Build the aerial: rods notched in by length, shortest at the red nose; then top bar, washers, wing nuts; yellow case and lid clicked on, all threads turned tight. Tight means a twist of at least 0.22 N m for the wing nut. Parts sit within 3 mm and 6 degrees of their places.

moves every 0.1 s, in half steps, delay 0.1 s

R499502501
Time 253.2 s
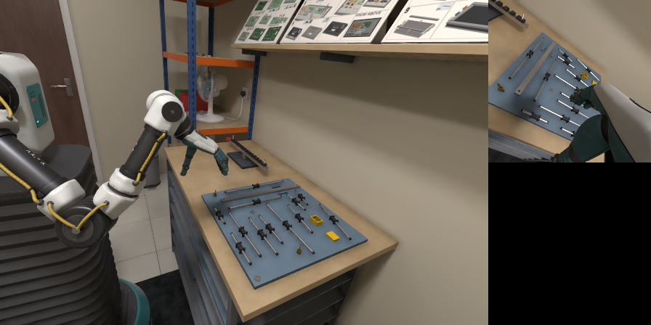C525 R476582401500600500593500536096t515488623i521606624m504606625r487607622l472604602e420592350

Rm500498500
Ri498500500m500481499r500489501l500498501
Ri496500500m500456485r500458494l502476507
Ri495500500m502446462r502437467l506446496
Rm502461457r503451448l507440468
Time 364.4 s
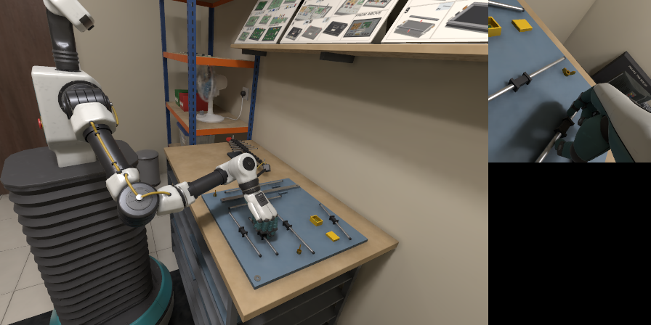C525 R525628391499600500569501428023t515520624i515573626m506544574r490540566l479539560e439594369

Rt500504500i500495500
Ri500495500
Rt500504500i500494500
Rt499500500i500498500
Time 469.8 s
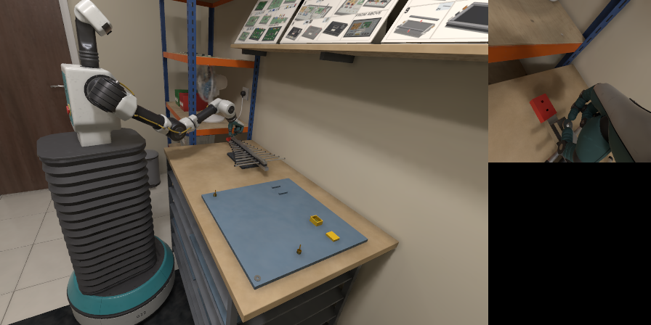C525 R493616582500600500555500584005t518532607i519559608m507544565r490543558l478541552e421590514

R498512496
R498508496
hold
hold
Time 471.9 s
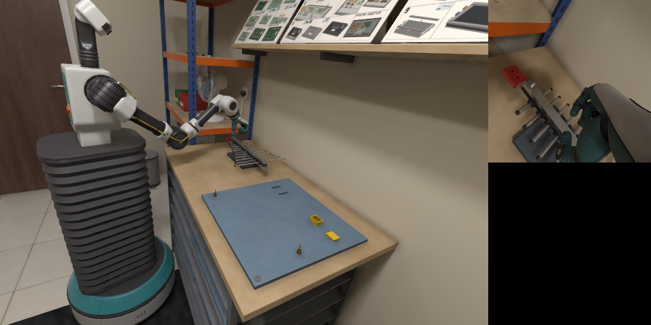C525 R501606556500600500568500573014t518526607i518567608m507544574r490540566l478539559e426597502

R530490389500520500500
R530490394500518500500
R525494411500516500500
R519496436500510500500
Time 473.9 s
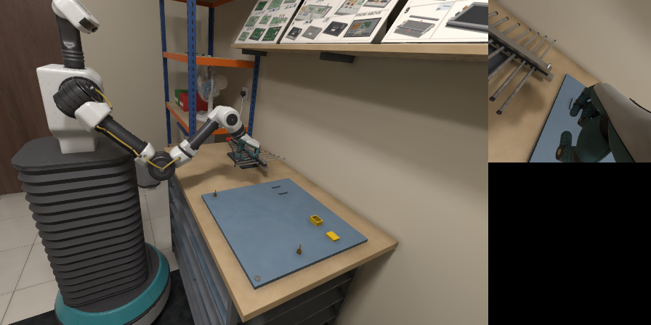C525 R512603469500600500592500540014t518526607i518567608m507544574r490540566l479539560e429603441

hold
hold
hold
hold
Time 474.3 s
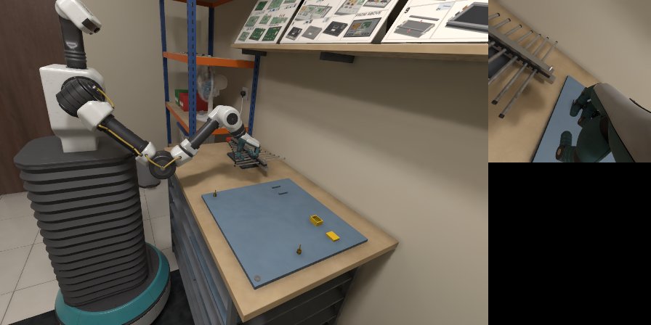C525 R512603471500600500591500540014t518526607i518567608m507544574r490540566l479539560e429603441

hold
hold
hold
R498502493
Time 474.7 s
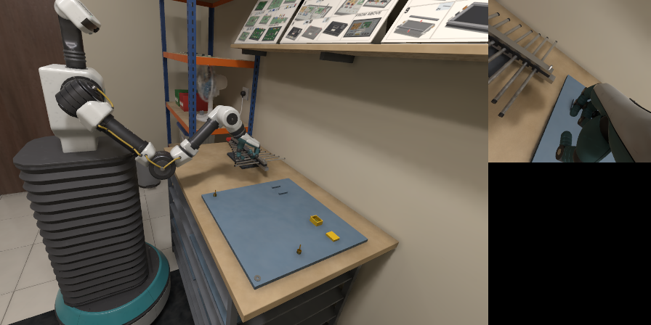C525 R512603471500600500591500540014t518526607i518567608m507544574r490540566l479539560e429603441

R499504477500502500500
R501510458500506500500
R505516428500512500500
R505522404500516500500
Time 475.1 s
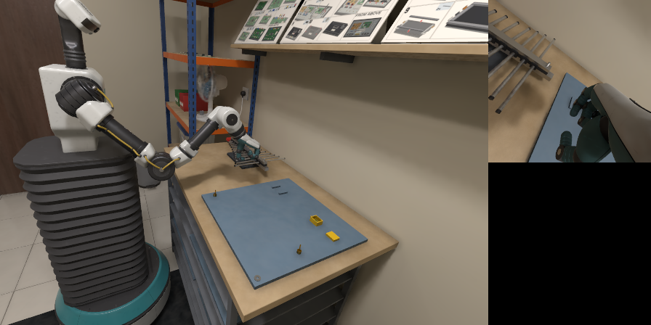C525 R512603468500600500592500539014t518526607i518567608m507544574r490540566l479539560e429603438

R507524387500518500500
R507524381501520499500
R506524382503520500500
R506524382500520500500
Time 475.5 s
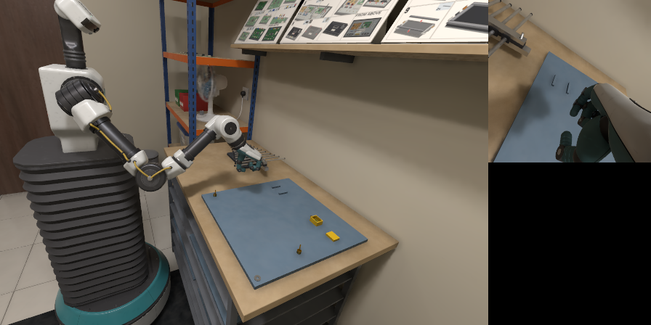C525 R513607447500600500596500528014t518526607i518567608m507544574r490540566l479539560e427604417

R507524381500522500500
R507526384500522500500
R507526384500520500500
R506526382500520500500
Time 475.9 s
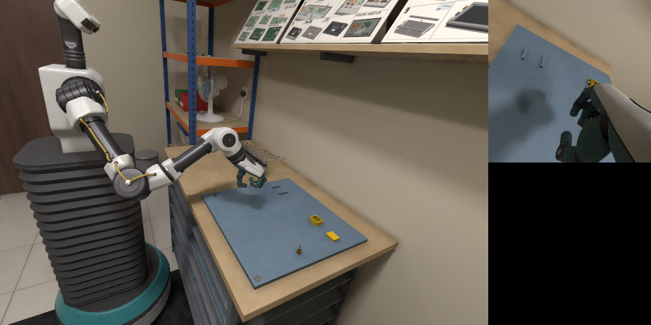C525 R515612424500600500599500513014t518526607i518567608m507544574r490540566l479539560e422598394

R506524380500520500500
R506524380500520500500
R506524382501520499500
R504526384501520499500
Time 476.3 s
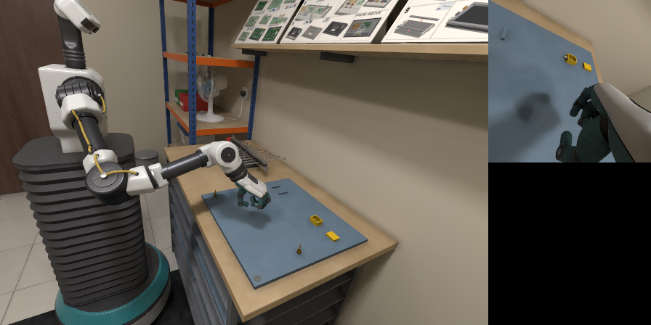C525 R516616401500600500600500499014t518526607i518567608m507544574r490540566l479539560e416587376

R504526384500520500500
R504526384500520500500
R507526384500522500500
R507526384500522500500
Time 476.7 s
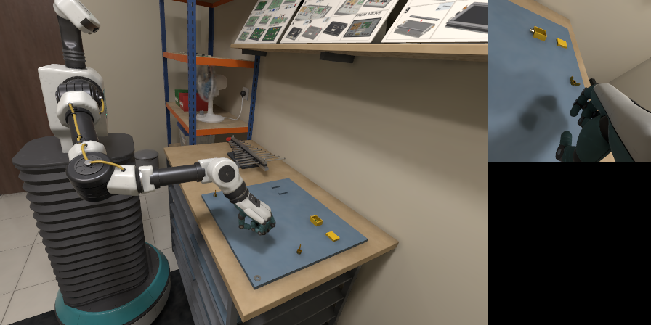C525 R518621378500600500599500485014t518526607i518567608m507544574r490540566l479539560e413577368

R506526391499518499500
R504528402499516499500
R503530432500512500500
R501528460
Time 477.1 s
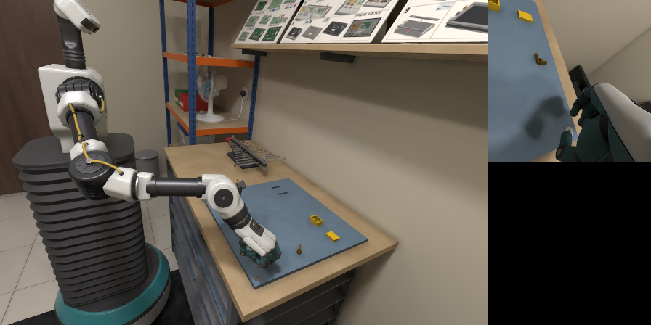C525 R519626356500600500596500472014t518526607i518567608m507544574r490540566l479539560e415577370

R502518483499502499500
hold
hold
hold
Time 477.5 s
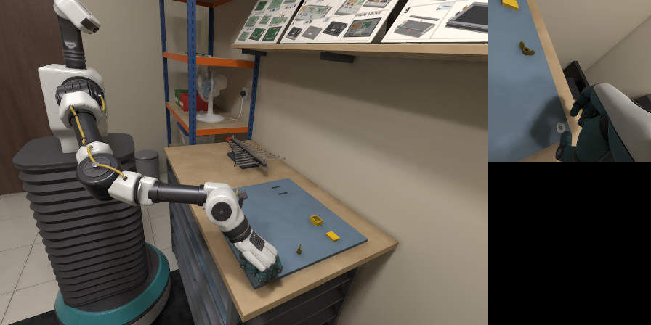C525 R520629351500600500595500469014t518526607i518567608m507544574r490540566l479539560e416580372

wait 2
R499504499
R499506499
R500504497
hold
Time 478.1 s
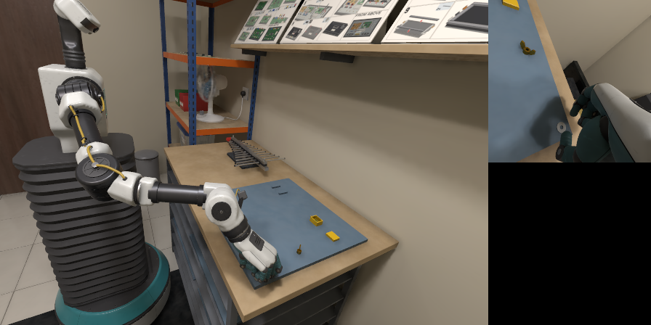C525 R519629351500600500595500469014t518526607i518567608m507544574r490540566l479539560e416580372

hold
hold
R500506497
R500510497
R500514497501500501500
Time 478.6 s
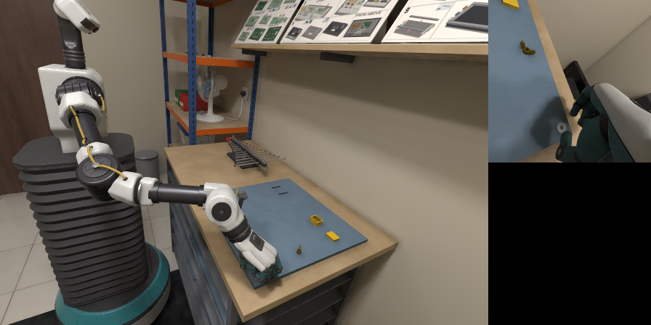C525 R520630351500600500595500469014t518526607i518567608m507544574r490540566l479539560e416580372

R498516496
R500516497
R501516496
R501516496
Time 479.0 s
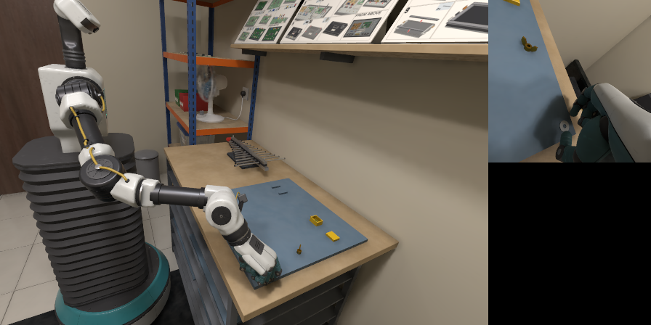C525 R520632351500600501595500469014t518526607i518567608m507544574r490540566l479539560e417581374

R500516497
R499516499
R500514497
R498516496
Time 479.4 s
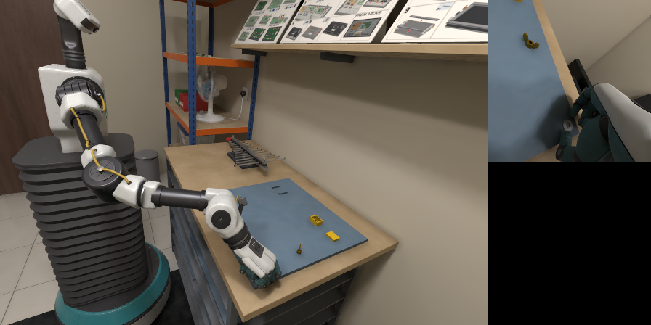C525 R520635351500600500595500469014t518526607i518567608m507544574r490540566l479539560e418583375

R500514497
R500502497
Rt499500500
Ri499500500
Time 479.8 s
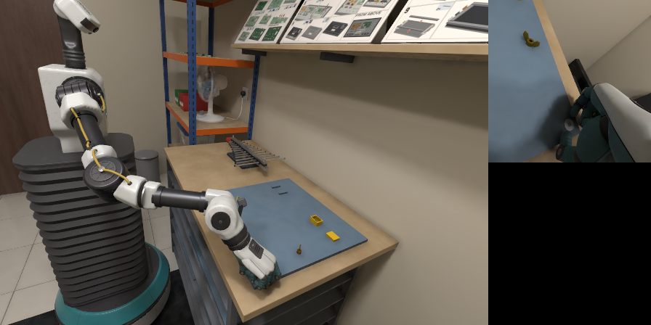C525 R520635351500600500595500469014t518526607i518567608m507544574r490540566l479539560e418583376

hold
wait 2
Rt501504500i501497500
Rt501505500i501495500
hold
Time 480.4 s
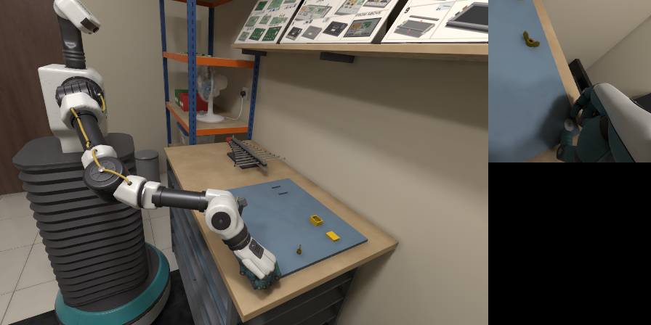C525 R520635351500600500595500469011t517528607i518566608m507544574r490540566l479539560e418583376

Ri500495500
R498504496i500495500
Rt500502500i501495500
Rt500503500i501495500
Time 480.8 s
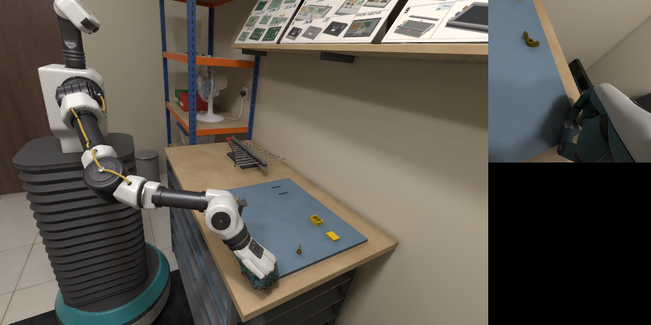C525 R520635351500600500595500469005t518532607i518559608m507544574r490540566l479539560e418583376

Rt500500499i500499499
Rt500503498i500497498m500500498r500500498l500501498
R500506497t500503497m500500497r500500497l501500497
R500506497t501505498i501496498m500500497r500500497l501500497
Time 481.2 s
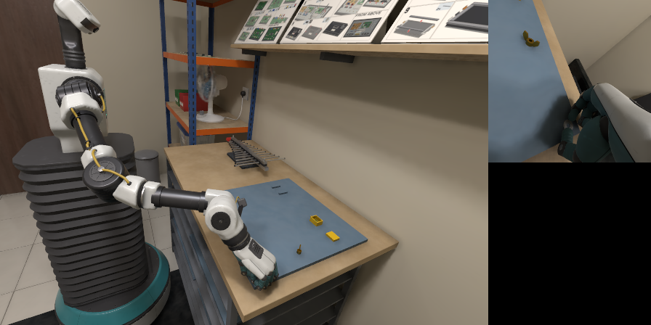C525 R520635351500600500595500469005t518532607i518559608m507544573r490540565l479539558e418583375

Rt500504498m500500497r500500497l501500497
Rm500500497r500500497
Rm500500497r500500497l500500498
hold
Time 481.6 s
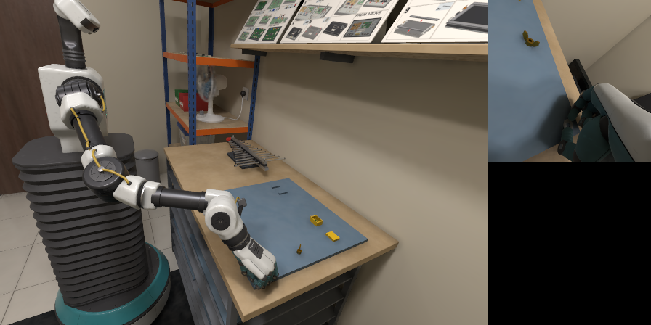C525 R520635351500600500595500469005t518532607i519559608m507544569r490540561l479539555e418583376

Rm500500497r500501498l500501498
hold
hold
R500498500499500501500m500501498r499501499l500501499
R500490503
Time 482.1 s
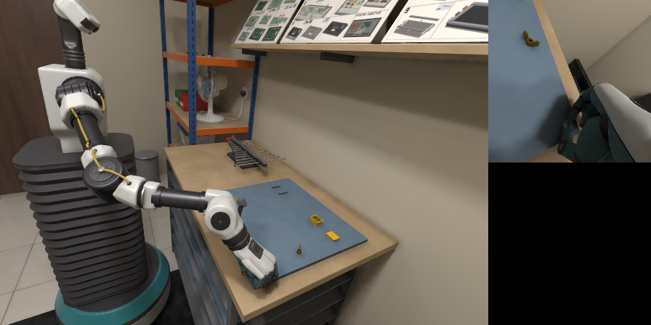C525 R520635351500600500595500469005t518532607i519559608m507544566r490541559l479540553e418583376

R500484506
R500484511
R502484530500496500500
R507482551500494500500
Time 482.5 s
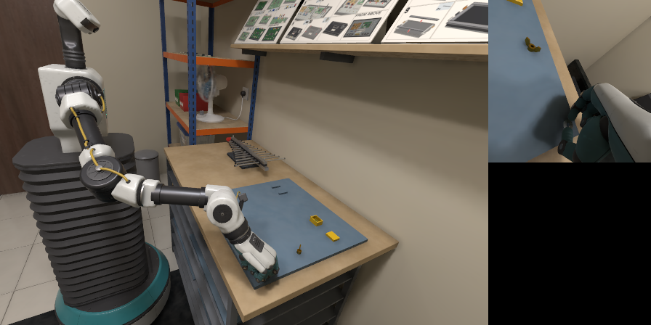C525 R520632354499600500595500469005t518532607i519559608m507545564r490541558l478541552e417582374

R507482578500492500500
R509484599501490501500
R509486610501488501500
R511486614503488500500
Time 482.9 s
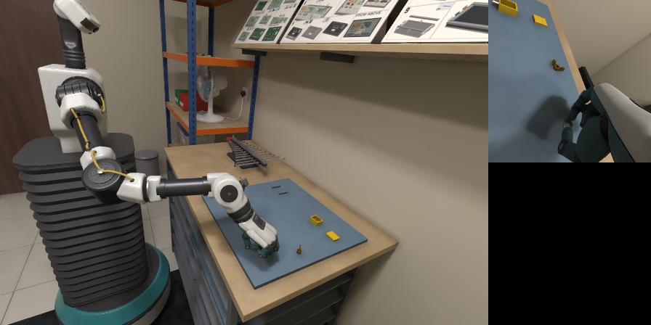C525 R522628370499600499597501475005t518532607i519559608m507545564r490541558l478541552e417585376

R511486614501488499500
R510486613500488500500
R511486614500488500500
R510486616500488500500
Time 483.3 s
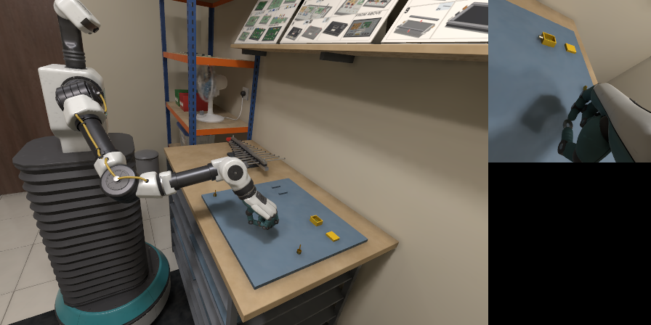C525 R524625394499600499599500483005t518532607i519559608m507545564r490541558l478541552e421593386

R511488614500488500500
R510488613501488501500
R510488613501488501500
R510486613500488500500
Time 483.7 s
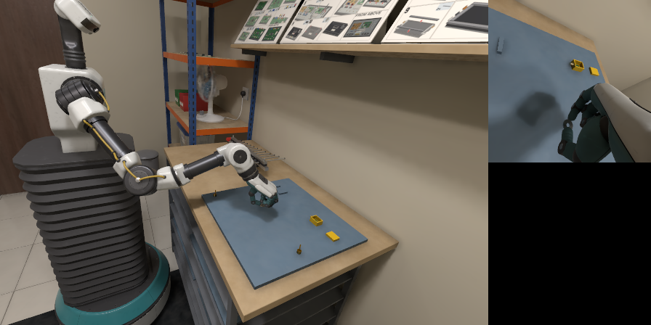C525 R527622418499600500600501491005t518532607i519559608m507545564r490541558l478541552e426599404

R510486613500488500500
R510486613500488500500
R511488614500488500500
R511488614501488499500
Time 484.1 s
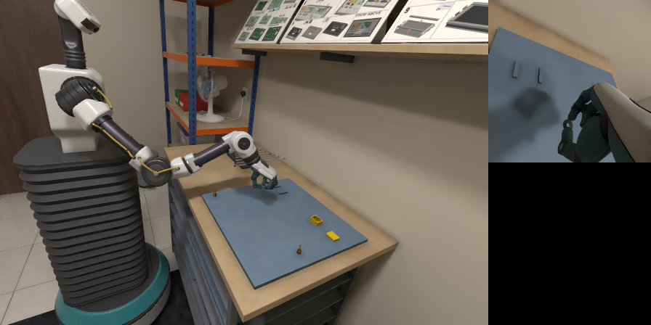C525 R529618441499600499600501499005t518532607i519559608m507545564r490541558l478541552e431601424

R511486614501488499500
R510486613500488500500
R508486614500488500500
R510486613500488500500
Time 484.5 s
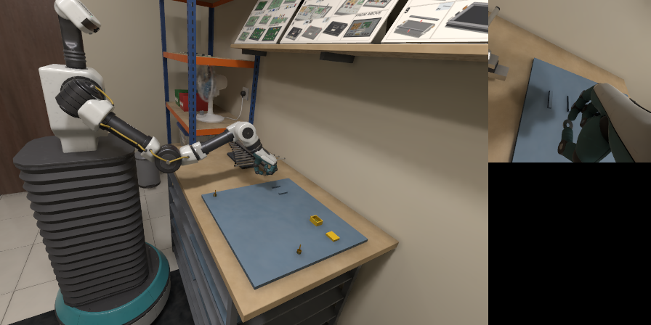C525 R532615465499600499600501508005t518532607i519559608m507545564r490541558l478541552e434596444

R510486613501488499500
R510486613501488499500
R508490606501488499500
R506492593501490499500
